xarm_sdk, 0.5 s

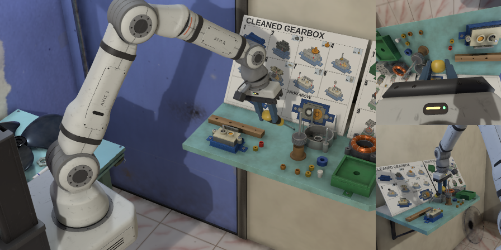R 601 -213 124, 20 -16 -97, -13 97 -19, 32. Camera -559 -1036 1108, 58 58 -58, 68 -73 -5
arm.set_servo_cartesian([600.9, -213.1, 124.4, -169.2, 10.3, -170.7])
arm.set_gripper_position(246)

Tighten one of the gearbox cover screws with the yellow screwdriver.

arm.set_servo_cartesian([625.6, -205.3, 148.1, -168.8, 15.5, -170.1])
arm.set_gripper_position(238)
